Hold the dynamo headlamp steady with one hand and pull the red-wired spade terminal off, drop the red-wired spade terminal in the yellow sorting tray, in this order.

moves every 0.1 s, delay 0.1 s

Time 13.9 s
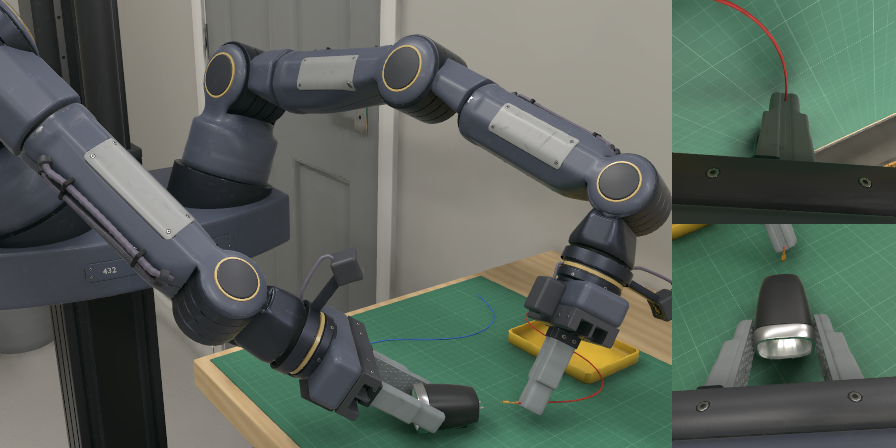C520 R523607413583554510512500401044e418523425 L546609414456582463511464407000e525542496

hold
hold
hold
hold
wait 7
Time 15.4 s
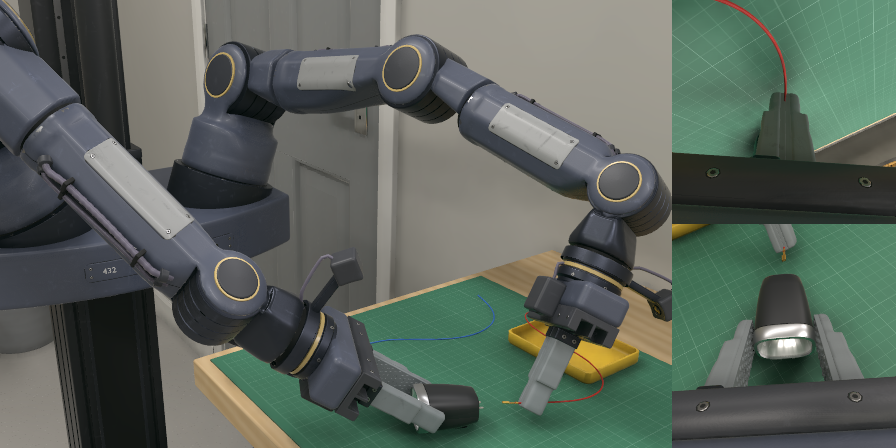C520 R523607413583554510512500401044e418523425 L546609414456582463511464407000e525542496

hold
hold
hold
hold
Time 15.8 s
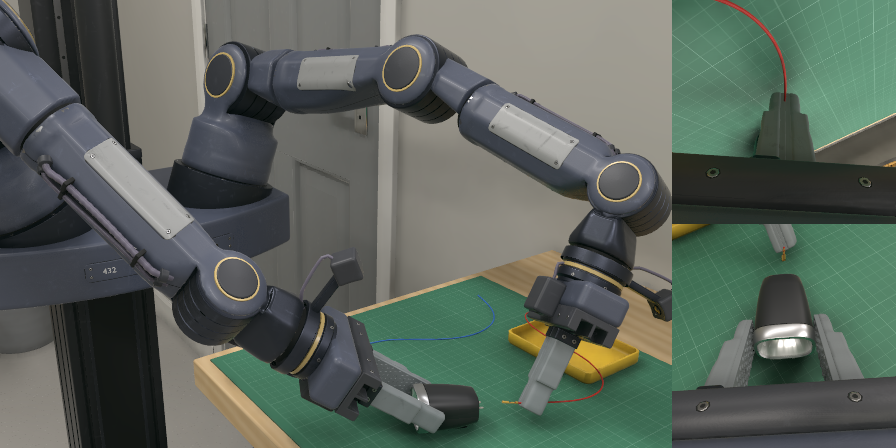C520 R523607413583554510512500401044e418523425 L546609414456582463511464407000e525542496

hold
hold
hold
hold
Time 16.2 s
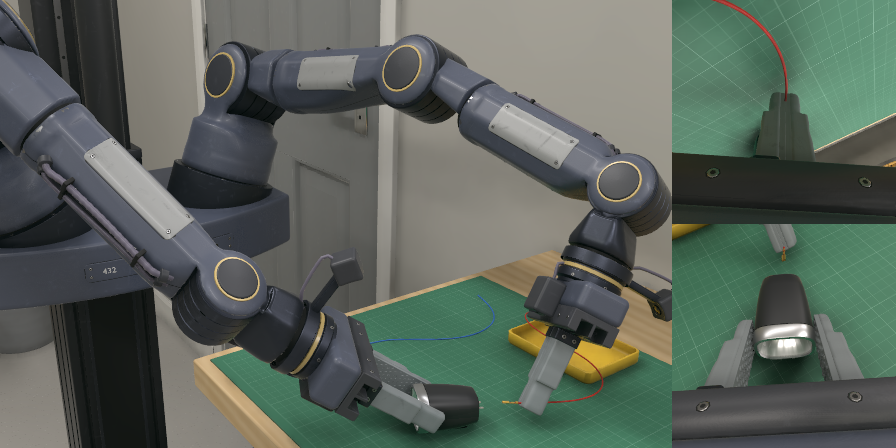C520 R523607413583554510512500401044e418523425 L546609414456582463511464407000e525542496

hold
hold
hold
hold
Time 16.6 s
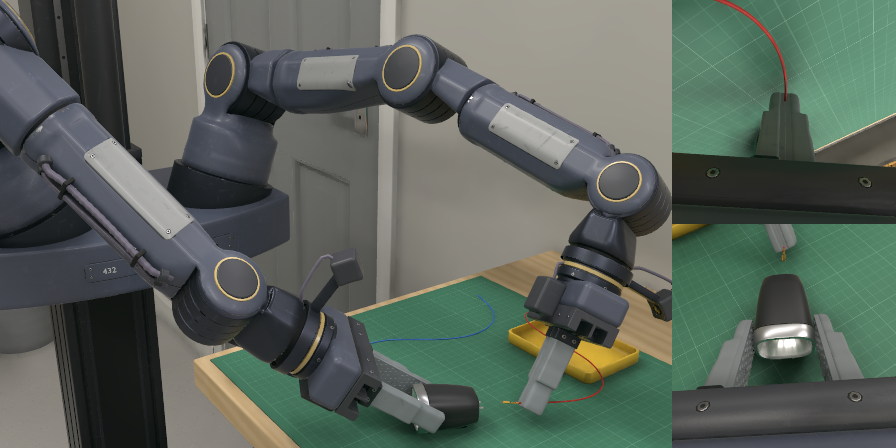C520 R523607413583554510512500401044e418523425 L546609414456582463511464407000e525542496

hold
hold
hold
hold
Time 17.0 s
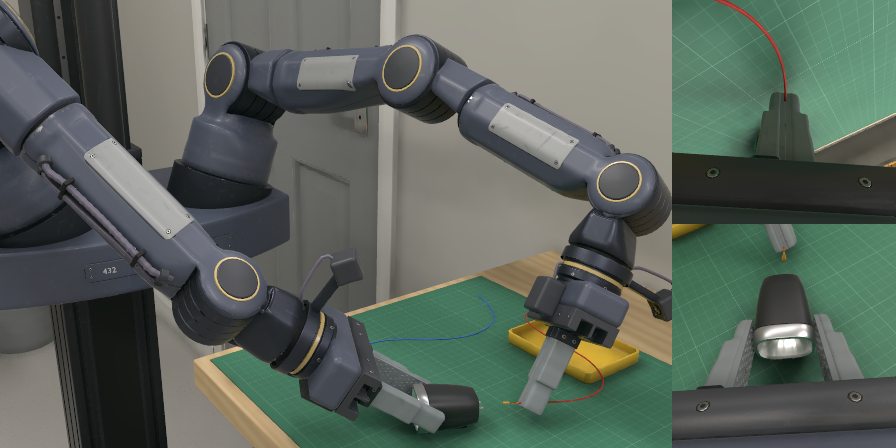C520 R523607413583554510512500401044e418523425 L546609414456582463511464407000e525542496

hold
hold
hold
hold
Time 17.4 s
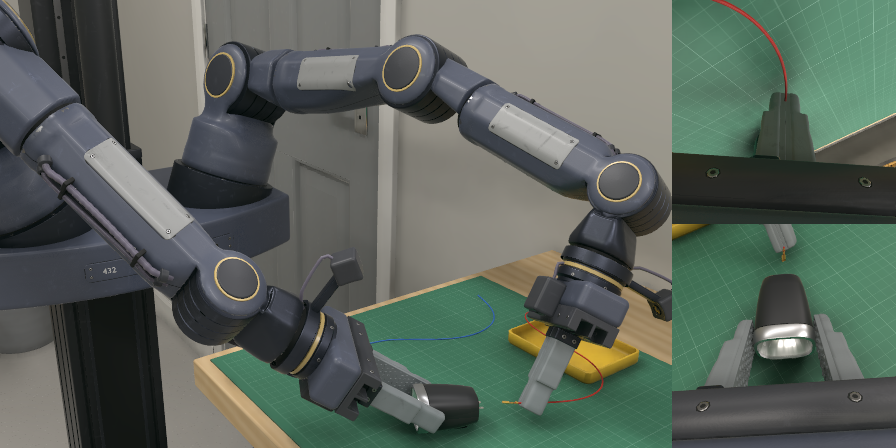C520 R523607413583554510512500401044e418523425 L546609414456582463511464407000e525542496

hold
hold
hold
hold
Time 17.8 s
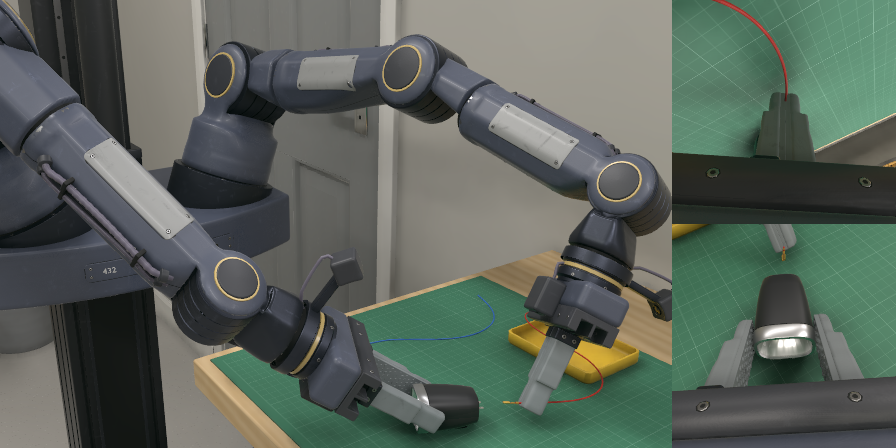C520 R523607413583554510512500401044e418523425 L546609414456582463511464407000e525542496

hold
hold
hold
hold
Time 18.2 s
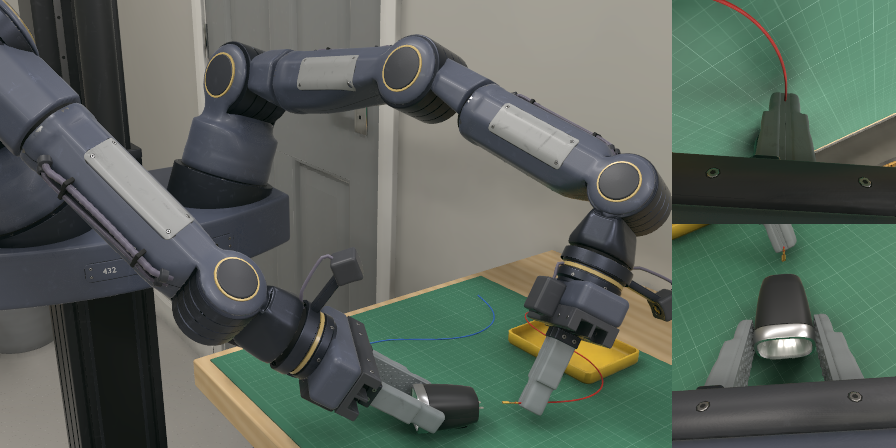C520 R523607413583554510512500401044e418523425 L546609414456582463511464407000e525542496

hold
hold
hold
hold
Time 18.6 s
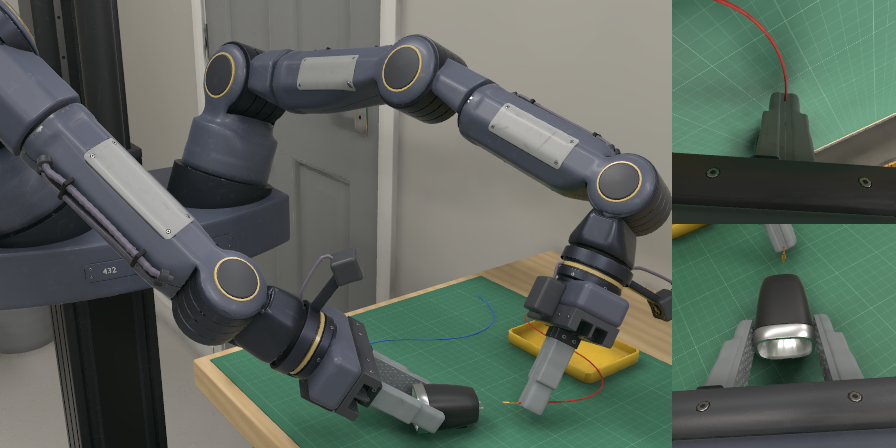C520 R523607413583554510512500401044e418523425 L546609414456582463511464407000e525542496

hold
hold
hold
hold
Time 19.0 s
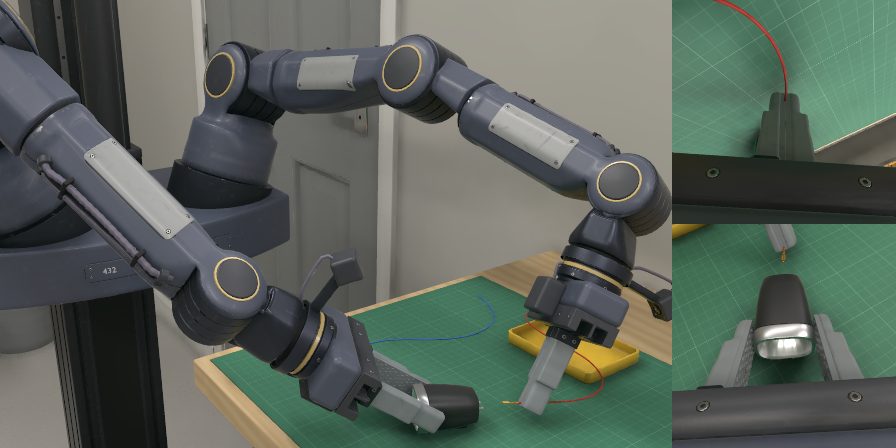C520 R523607413583554510512500401044e418523425 L546609414456582463511464407000e525542496

hold
hold
hold
hold
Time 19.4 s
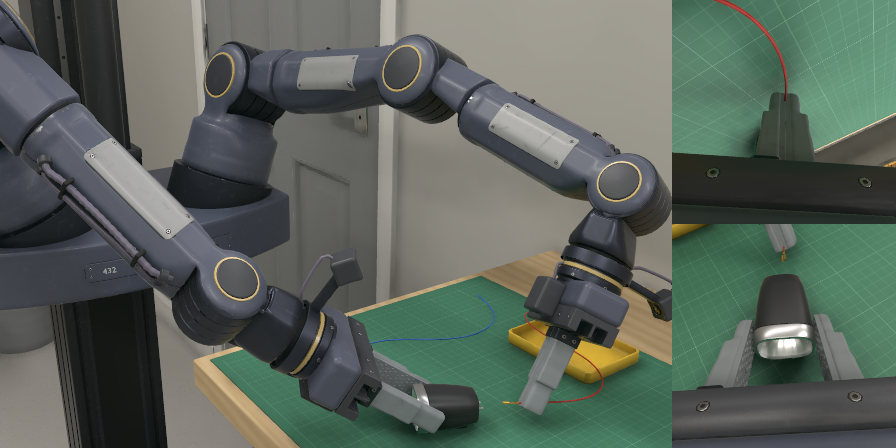C520 R523607413583554510512500401044e418523425 L546609414456582463511464407000e525542496

hold
hold
hold
hold
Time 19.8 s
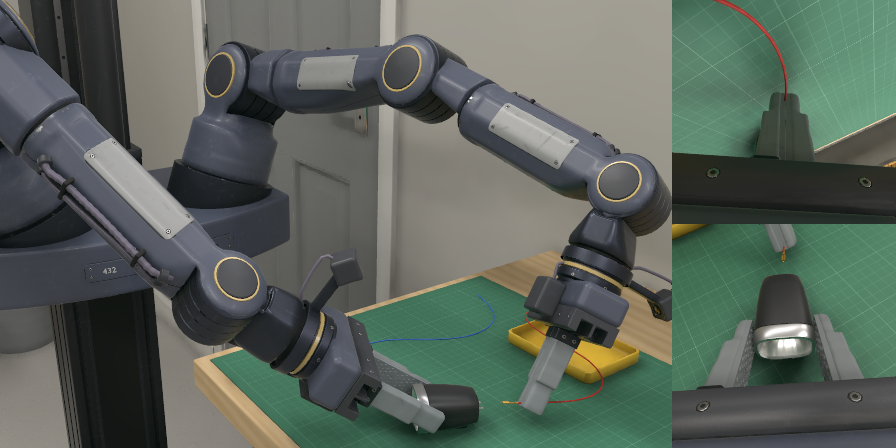C520 R523607413583554510512500401044e418523425 L546609414456582463511464407000e525542496

hold
hold
hold
hold
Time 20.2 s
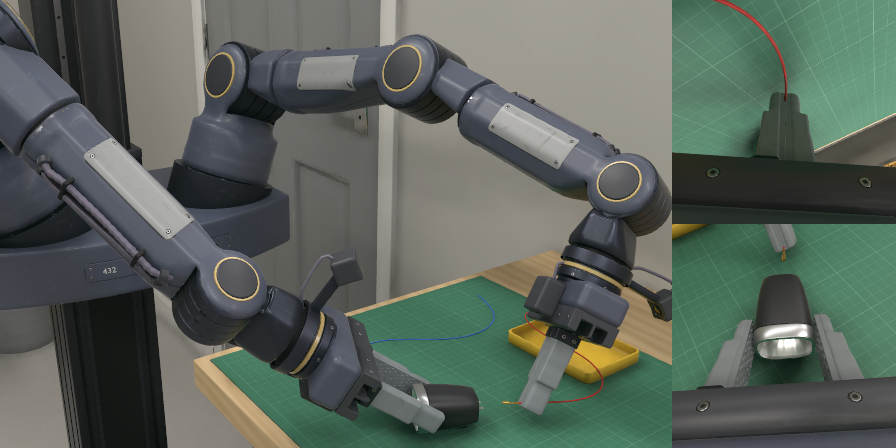C520 R523607413583554510512500401044e418523425 L546609414456582463511464407000e525542496

hold
hold
hold
hold
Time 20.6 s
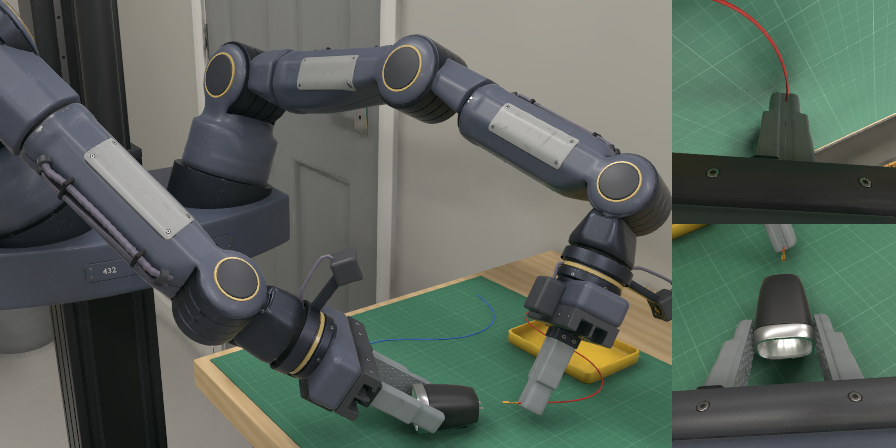C520 R523607413583554510512500401044e418523425 L546609414456582463511464407000e525542496

hold
hold
hold
hold
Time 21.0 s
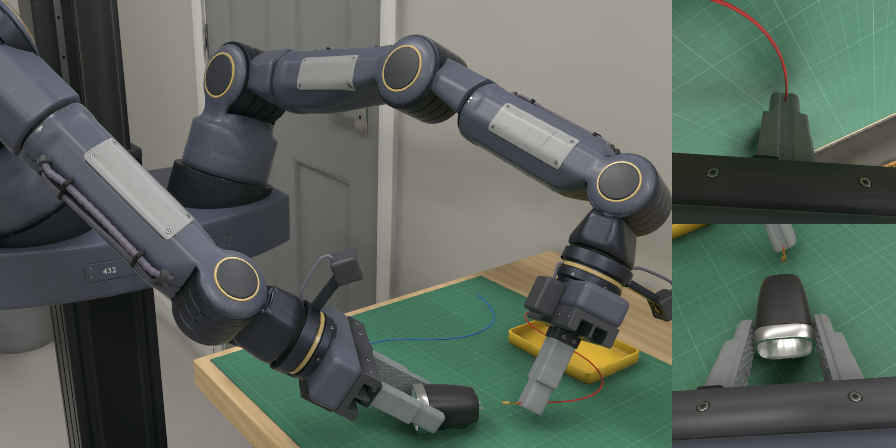C520 R523607413583554510512500401044e418523425 L546609414456582463511464407000e525542496

hold
hold
hold
hold
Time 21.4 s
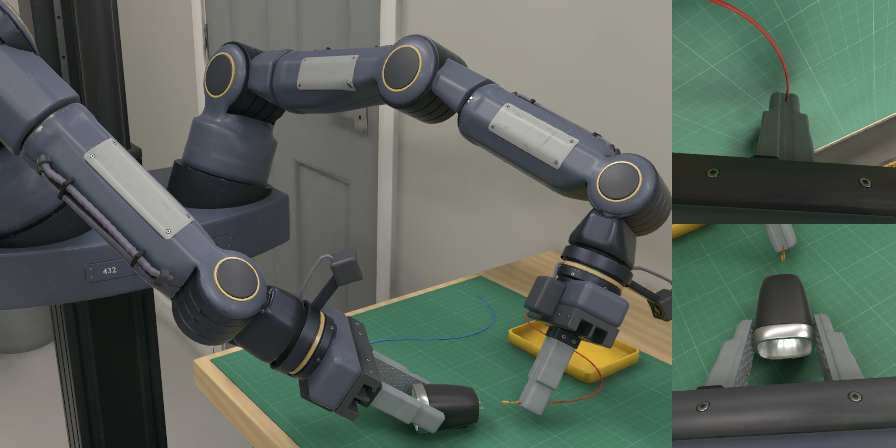C520 R523607413583554510512500401044e418523425 L546609414456582463511464407000e525542496

hold
hold
hold
hold
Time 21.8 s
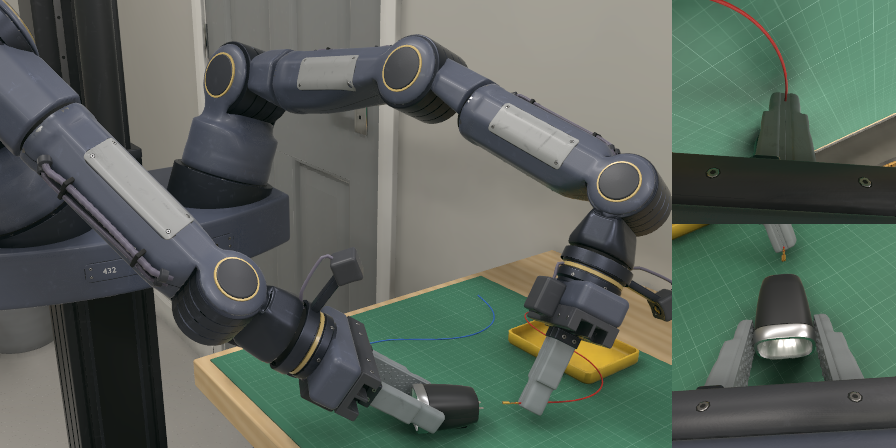C520 R523607413583554510512500401044e418523425 L546609414456582463511464407000e525542496

hold
hold
hold
hold
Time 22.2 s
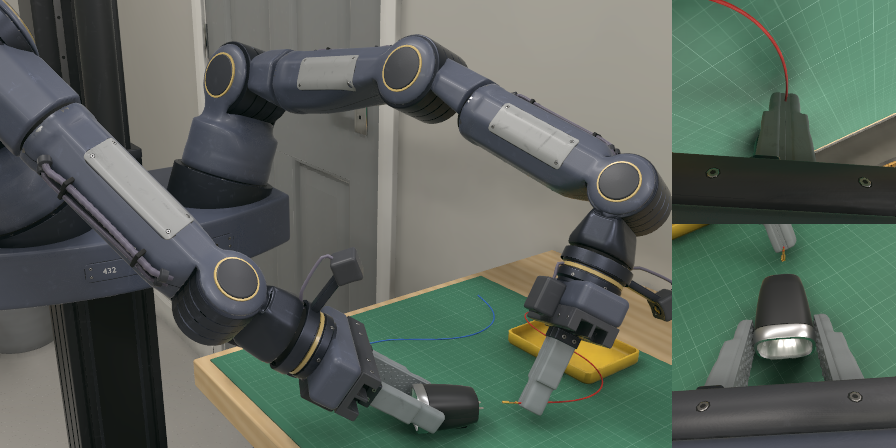C520 R523607413583554510512500401044e418523425 L546609414456582463511464407000e525542496

hold
hold
hold
hold
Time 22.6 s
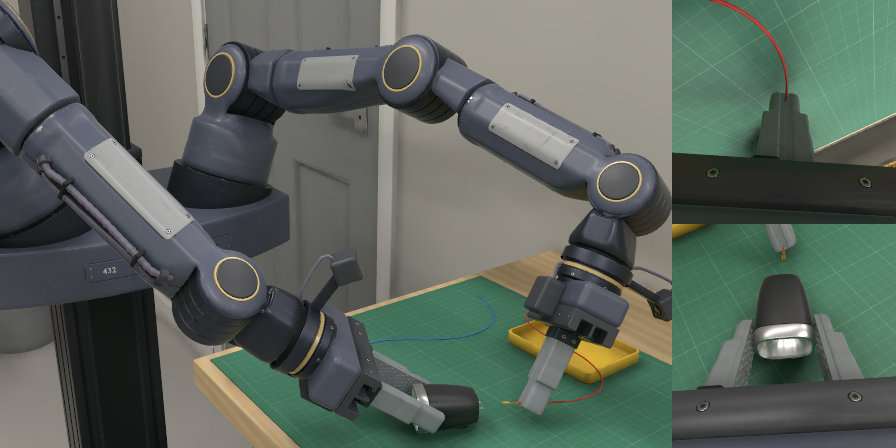C520 R523607413583554510512500401044e418523425 L546609414456582463511464407000e525542496

hold
hold
hold
hold
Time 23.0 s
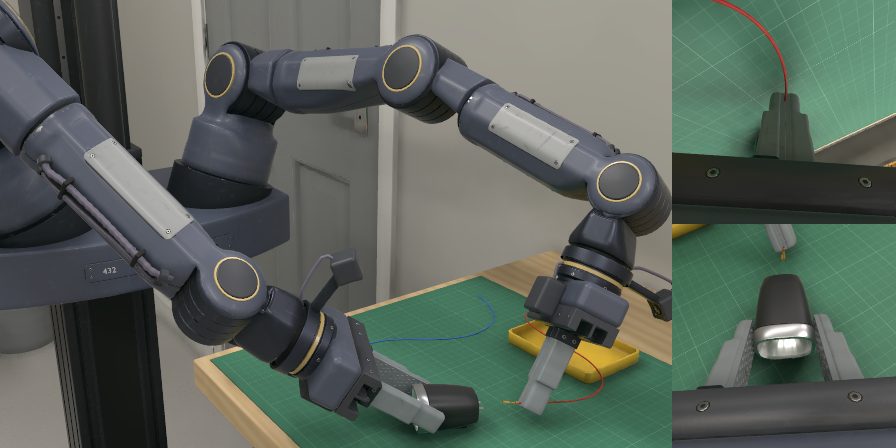C520 R523607413583554510512500401044e418523425 L546609414456582463511464407000e525542496

hold
hold
hold
hold
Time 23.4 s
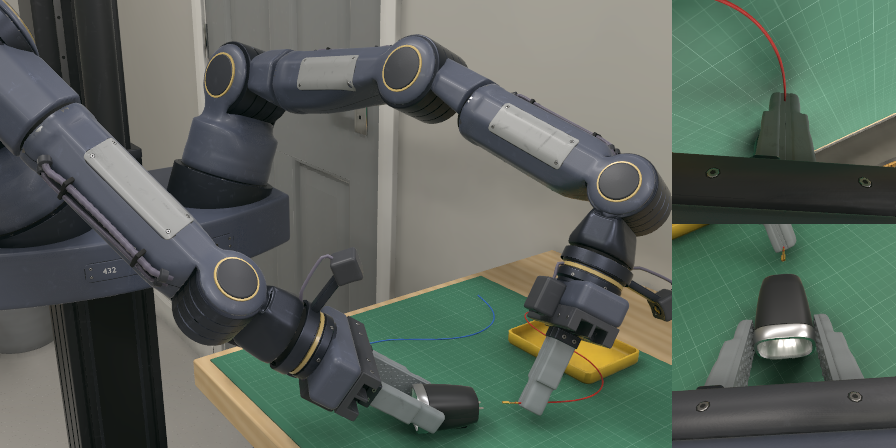C520 R523607413583554510512500401044e418523425 L546609414456582463511464407000e525542496

hold
hold
hold
R499499501500500500518 L499498503
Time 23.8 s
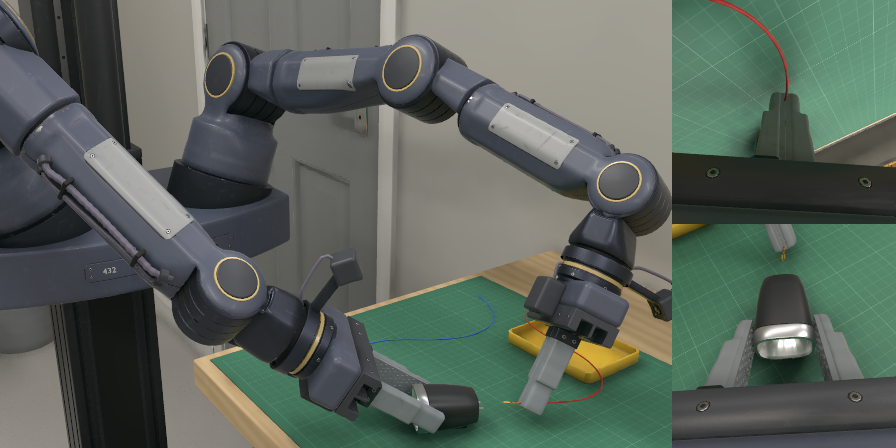C520 R523607413583554510512500401044e418523425 L546609414456582463511464407000e525542496

L502492508500498500500
L507486515501495501500
L514484524503491503500
L518487532505488506500
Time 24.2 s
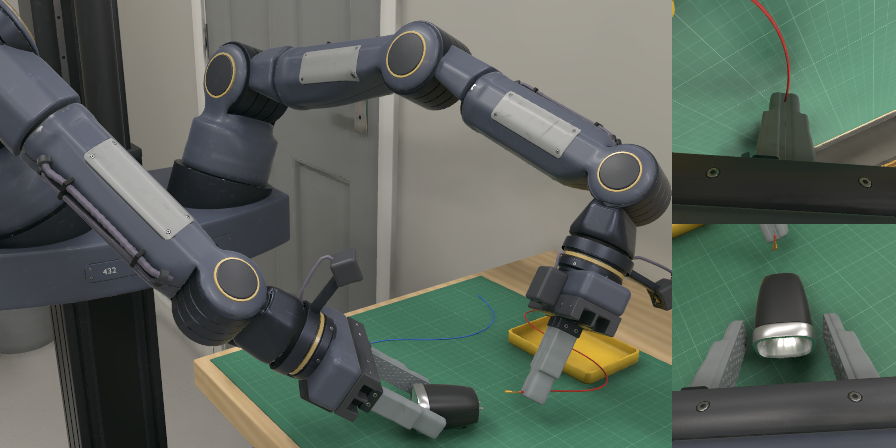C520 R523608413583554510512500401058e418523425 L547607416457582462513464408000e527536499

L521490536506486507500
R499498501 L520494537507486506500
R494492500 L521497537507486506500
R488484500 L521499537506486506500
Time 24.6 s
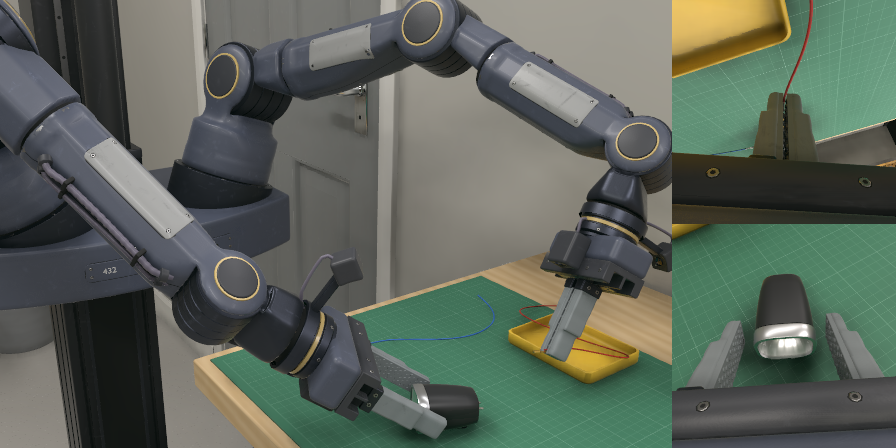C520 R523607413583554510512500401062e418523425 L556602431457581460535474410001e531528509

R481473498 L521503537506486506500
R475467498 L520505536506486506500
R475468497 L516508530505490505500
R478473498 L514510525503493503500
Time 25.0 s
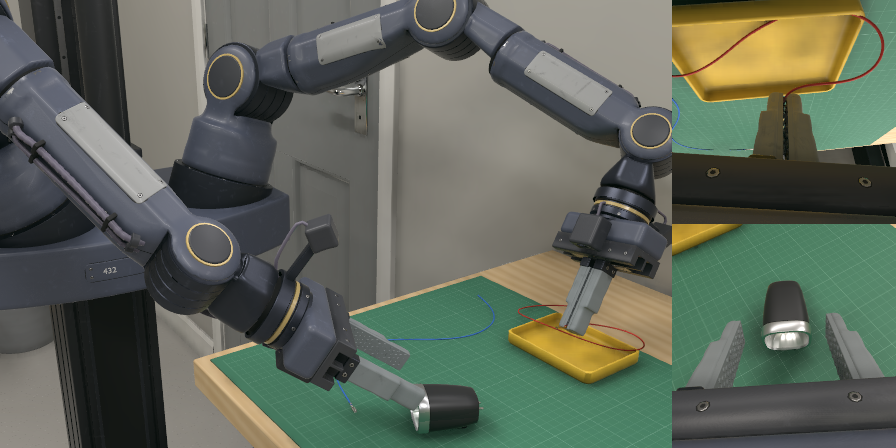C520 R516598412583554510512500401062e411514426 L565603446458581458554485417001e535525518

R487484500500500500500 L509510516
L505509510
L501505505500500500500
hold
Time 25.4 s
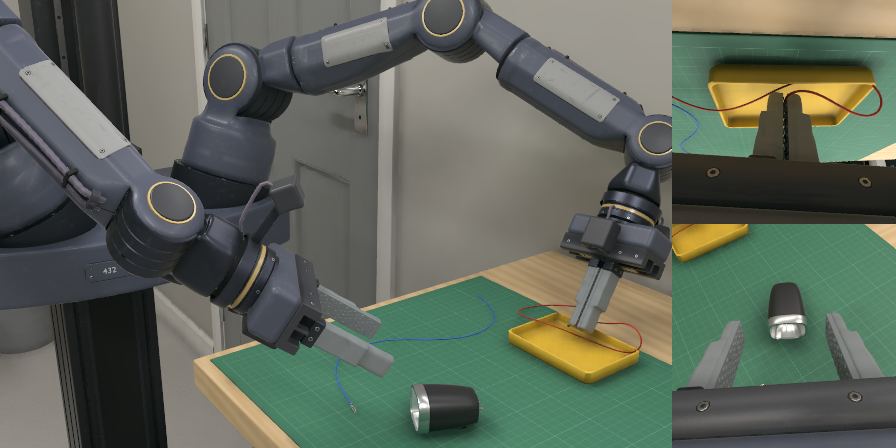C520 R510590411583554510512500401062e406507428 L570608454458581458559489420001e538527522

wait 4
L499499500
hold
L499499500
hold
